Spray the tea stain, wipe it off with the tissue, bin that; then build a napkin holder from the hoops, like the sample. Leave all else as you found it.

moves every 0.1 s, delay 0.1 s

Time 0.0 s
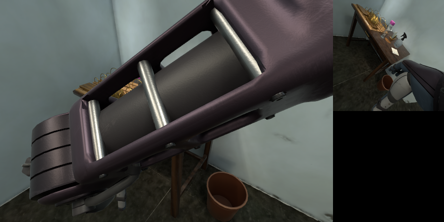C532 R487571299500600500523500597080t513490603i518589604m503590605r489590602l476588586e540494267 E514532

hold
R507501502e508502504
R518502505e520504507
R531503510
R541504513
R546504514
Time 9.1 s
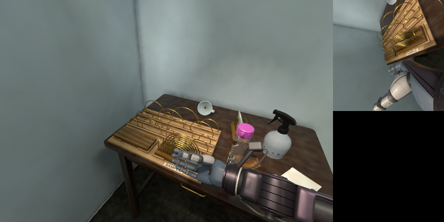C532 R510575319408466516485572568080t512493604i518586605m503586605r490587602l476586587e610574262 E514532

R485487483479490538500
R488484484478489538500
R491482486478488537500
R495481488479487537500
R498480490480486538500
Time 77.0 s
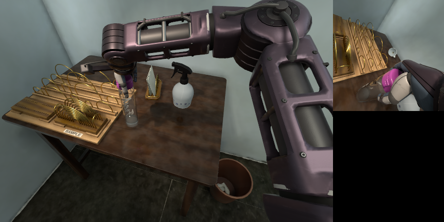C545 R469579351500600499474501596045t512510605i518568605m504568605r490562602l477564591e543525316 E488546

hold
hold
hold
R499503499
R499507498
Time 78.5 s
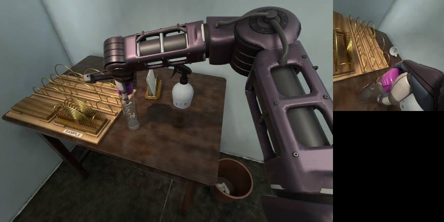C545 R469584351500600500473500596051t512508605i518571606m504571605r490565602l477567592e542528317 E488546

Ri499511500r500517499l500512497
Rt500496500
R499499499l500503499
R499496499r500501500
R499481499e499486495
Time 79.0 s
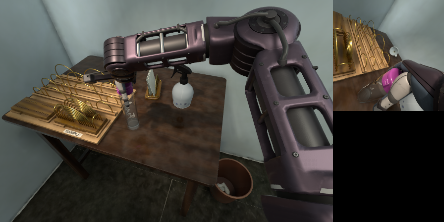C545 R469584351500600500473500596080t512492604i517586605m504586605r490586602l477584588e542528317 E488546

R499463499t501507500i500495500m500494500r500493500l500495502e498472489
R499453498t501513500i500489500m500488500r500487500l500490504e498469486
R499452498t500513500i500489500m500488500r500488500l500489504e498470485
R500458499t500512500i500490500m500488500r500488500l500487501e497473485
R499465499t500513500i500489500m500488500r500488500l499490500
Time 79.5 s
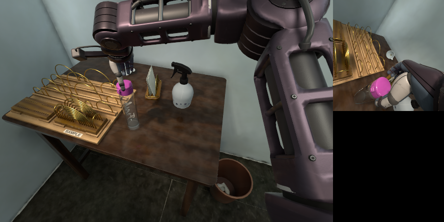C545 R469567351500600500473500596060t513503604i517576606m504576605r490576602l477574592e541517312 E488546

R499477499t500513500i500489500m500488500r500488500
R499487499t500511500i500489500m500488500r500488500l499493499
Rt500510500i500488500m500489500r500489500l500497500
Rt500501500i500498500m500499500r500495500l500496500
Rt500506499i500495499m500498499r500496500l500496500
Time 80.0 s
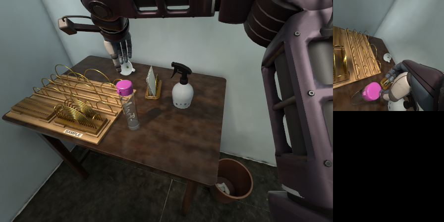C545 R469556351500600500473500596027t513519605i517560606m504559605r490558602l477561592e541511309 E488546

Rt500499500m500499500
Rt500505499i500494499m500496500
Rt500502500i500497500
Rt500503500i500499500m500500499l500499500
Rm500499500
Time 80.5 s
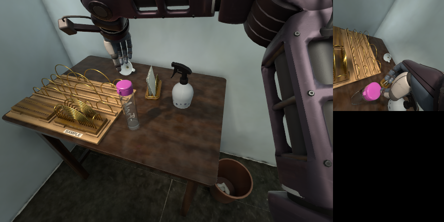C545 R469556351500600500473500596018t513524604i517554605m504555605r490555602l477557592e541511309 E488546

Rt500502500i500499500m500499500
Rt500499500i500501500m500501500
Rt500504499i500498500m499500500
Rt500499500i501500500m500499500
hold
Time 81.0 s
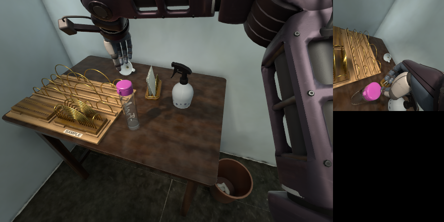C545 R469557351500600500473500596017t513525604i517554605m503555605r490555602l477556592e541511309 E488546

B500502499
B501506498
B503511496
B504518493
B506524490
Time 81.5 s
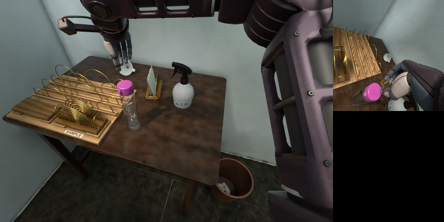C545 R468556351500600500473500596016t513525604i518554605m504554605r490555602l477556592e540511309 E488546

B507530488
B508536486
B509541484
B511546482
R499500499 B512551480
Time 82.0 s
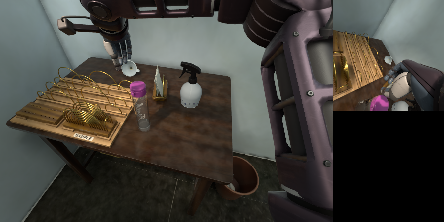C545 R468556351500600500473500596016t513525604i518554605m504554605r490555602l477556592e540511309 E488546

B513555478
B515559476
B516562475
B516564475
B516567474
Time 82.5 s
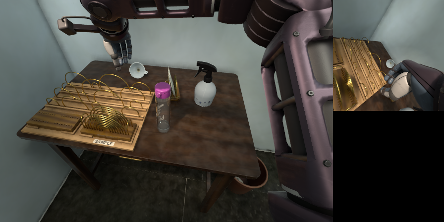C545 R468557351500600500473500596016t513525604i518554605m504554605r490555602l477556592e540511309 E488546

B517569472
B517571471
B517571472
B518572472
B518572471
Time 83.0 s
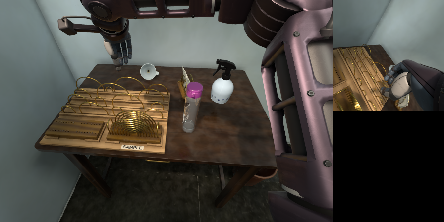C545 R469557351500600500473500596016t513525604i518554605m504554605r490555602l477556592e541511309 E488546

B517570472
B517568473
B517567473
B516566473
B515562475
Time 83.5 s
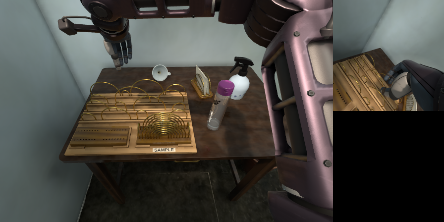C545 R469556351500600500473500596016t513525604i518554605m504554605r490555602l477556592e540511309 E488546

B514558477
B513555478
B512550480
B511546482
B510541484
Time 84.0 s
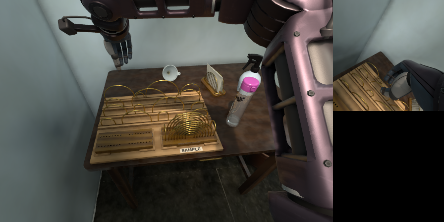C545 R469557351500600500473500596016t513525604i518554605m504554605r490555602l477556592e541511309 E488546

B508535486
B506530488
B505524490
B504518493
B503512495
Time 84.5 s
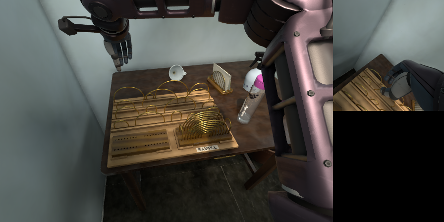C545 R469557351500600500473500596016t513525604i518554605m504554605r490555602l477556592e541511309 E488546

B501506498
hold
hold
hold
hold
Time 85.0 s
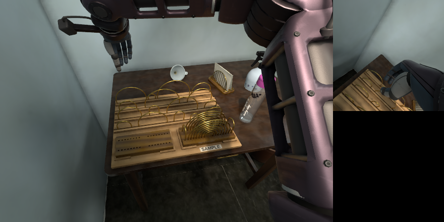C545 R469557351500600500473500596016t513525604i518554605m504554605r490555602l477556592e541511309 E488546

hold
Ri500501501
Rt500495501i499507502m500496497r500498499
Rt500483502i498519502m501486485r501488491l502493497
Rt500475501i497526500m501484471r501481477l505482487
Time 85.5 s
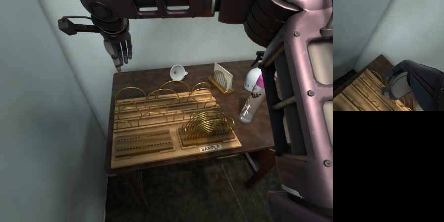C545 R469557351500600500473500596018t513524604i518556606m504553604r490554602l477556592e541511309 E488546

Rt500473499i496525498m501488463r502481461l506477471
Rt500481498i498518497m500497475r501490464l503484465
Rt500488498i497510497m501499488r500498477l500494472
Rt500493498m500500495r500502493l500500487
Rr500501497
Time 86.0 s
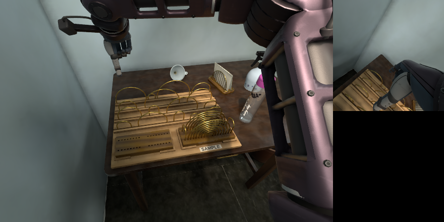C545 R469557351500600500473500596056t513493604i514587605m505537566r492533559l482532556e541511309 E488546

Rl501500498
hold
hold
hold
hold
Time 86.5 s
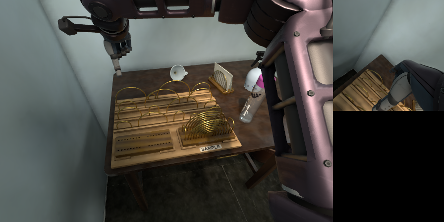C545 R469557351500600500473500596059t513489603i513586605m505537563r492534556l482532551e541511309 E488546

hold
hold
hold
hold
hold
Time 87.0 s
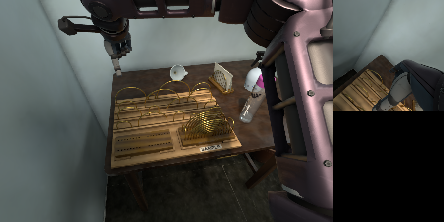C545 R469557351500600500473500596060t513489603i513587605m505537563r492534556l482532551e541511309 E488546

hold
hold
hold
hold
hold
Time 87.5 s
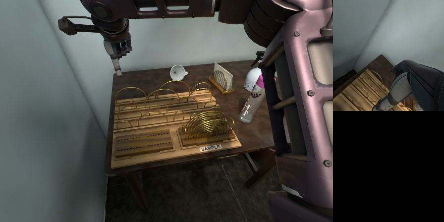C545 R469557351500600500473500596060t513489603i513587604m505537563r492534556l482532551e541511309 E488546

hold
hold
hold
hold
hold
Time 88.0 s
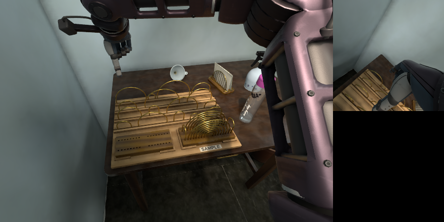C545 R469557351500600500473500596060t513489603i513587604m505537563r492534556l482532551e541511309 E488546

hold
hold
hold
hold
hold
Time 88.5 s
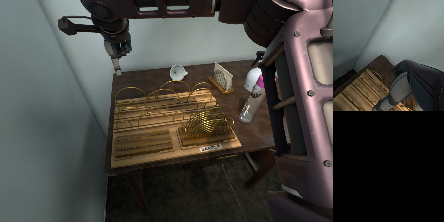C545 R469557351500600500473500596060t513489603i513587604m505537563r492534556l482532551e541511309 E488546

hold
hold
hold
hold
hold
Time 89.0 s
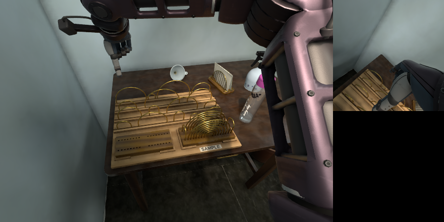C545 R469557351500600500473500596060t513489603i513588604m505537563r492534556l482532551e541511309 E488546

hold
hold
hold
hold
hold
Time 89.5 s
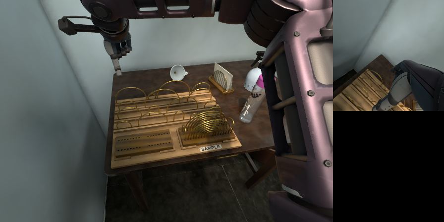C545 R469557351500600500473500596060t513489603i513588604m505537563r492534556l482532551e541511309 E488546

hold
hold
hold
hold
hold
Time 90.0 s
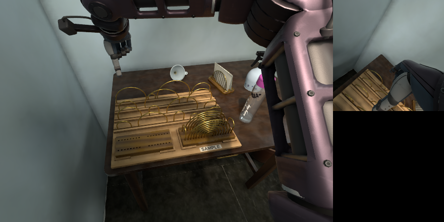C545 R469557351500600500473500596060t513489603i513588604m505537563r492534556l482532551e541511309 E488546

hold
hold
hold
hold
hold
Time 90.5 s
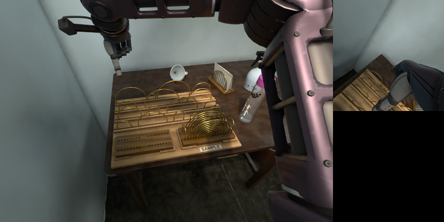C545 R469557351500600500473500596060t513489603i513588604m505537563r492534556l482532551e541511309 E488546

hold
hold
hold
hold
hold
